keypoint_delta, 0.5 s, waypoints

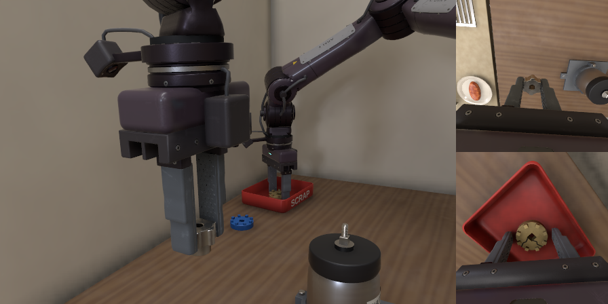R 121 338 954, 0 100 0, -32 0 95, 66. L -30 138 305, 0 100 0, 54 0 84, 28. Base. Camera 358, -1 23 97, 100 3 0

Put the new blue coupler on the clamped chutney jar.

R486455478507499495490499504 L500500500486499477516499523 B500500500
